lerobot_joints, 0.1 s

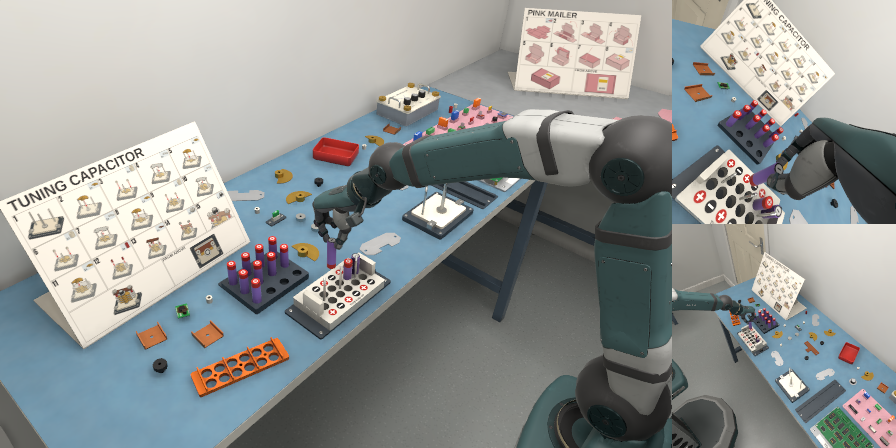R joints 12 10 110 22 -4, 586 -101 158, -1 -4 -100, 99 -15 0, 5, tips 16 32 125, 16 61 126, 6 44 68. Torso joints 564. Base. Camera 183 582 797, 40 -69 -60, -85 -52 3
{"j1.pos": 12.2, "j2.pos": 10.3, "j3.pos": 110.1, "j4.pos": 22.5, "j5.pos": -4.2, "grip.pos": 5, "thumb_x.pos": 15.8, "thumb_y.pos": 32.5, "thumb_z.pos": 124.5, "index_x.pos": 16.0, "index_y.pos": 60.7, "index_z.pos": 125.6, "middle_x.pos": 6.4, "middle_y.pos": 43.7, "middle_z.pos": 68.1, "t1.pos": 563.8, "forward.pos": 0.0, "left.pos": 0.0, "turn_left.pos": 0.0}

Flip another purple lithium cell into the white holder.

{"j1.pos": 12.3, "j2.pos": 10.4, "j3.pos": 110.1, "j4.pos": 22.5, "j5.pos": -4.2, "grip.pos": 0, "thumb_x.pos": 16.4, "thumb_y.pos": 42.1, "thumb_z.pos": 122.2, "index_x.pos": 17.3, "index_y.pos": 51.2, "index_z.pos": 122.8, "middle_x.pos": 6.3, "middle_y.pos": 43.7, "middle_z.pos": 65.9, "t1.pos": 563.8, "forward.pos": 0.0, "left.pos": 0.0, "turn_left.pos": 0.0}
